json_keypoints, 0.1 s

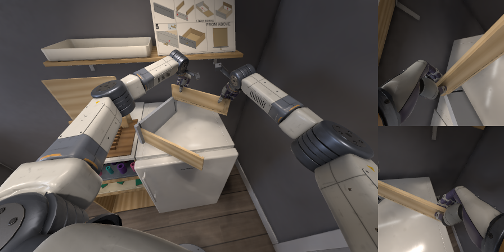R 755 99 206, 2 38 -93, 99 -12 -3, 7, tips 16 34 124, 22 55 125, 4 55 125, -12 55 122, -27 54 109. L 785 339 205, 1 32 -95, -99 12 3, 7, tips 15 -35 124, 20 -56 125, 4 -56 125, -12 -56 121, -28 -54 109. Base. Head 22 43. Camera 127 31 576, 68 27 -68, 37 -93 0
{"right": {"points": [752.2, 53.5, 316.7, 741.4, 100.3, 205.9, 767.7, 97.1, 205.2], "thumb": [15.8, 33.6, 124.1], "index": [21.8, 54.8, 125.3], "middle": [4.2, 55.5, 125.4], "ring": [-12.5, 55.0, 122.1], "little": [-26.9, 54.5, 109.5]}, "left": {"points": [783.1, 300.6, 318.5, 771.7, 340.9, 205.3, 798.0, 337.6, 204.6], "thumb": [15.0, -34.5, 123.7], "index": [19.9, -55.7, 125.0], "middle": [4.3, -56.4, 125.4], "ring": [-12.5, -55.9, 121.5], "little": [-27.6, -53.6, 109.0]}, "base": [0.0, 0.0, 0.000], "head": [0.382, 0.749]}

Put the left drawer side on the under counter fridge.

{"right": {"points": [752.4, 52.8, 309.0, 744.9, 99.2, 198.2, 764.7, 96.8, 197.6], "thumb": [19.3, 61.7, 112.1], "index": [20.1, 41.1, 119.1], "middle": [4.5, 49.5, 122.5], "ring": [-11.5, 48.1, 119.1], "little": [-25.7, 51.8, 108.6]}, "left": {"points": [783.5, 299.3, 311.2, 775.4, 339.3, 197.9, 795.2, 336.9, 197.4], "thumb": [18.3, -60.4, 113.0], "index": [19.7, -41.7, 119.1], "middle": [4.6, -51.1, 123.1], "ring": [-11.6, -49.5, 118.5], "little": [-27.5, -53.5, 109.0]}, "base": [-0.1, 0.2, 0.000]}
